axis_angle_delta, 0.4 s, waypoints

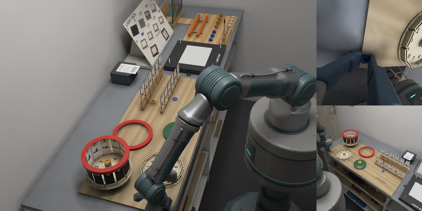R 526 293 23, -13 -29 -95, -39 -87 32, 22. Base. Camera 455 1032 1175, 6 -75 -65, -100 -2 -7

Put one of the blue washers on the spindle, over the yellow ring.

position: -0.1 -0.3 1.3; rotation: 0.90 -0.37 0.22 0.5; gripper: 1.7
base: 0.0 0.0 0.0
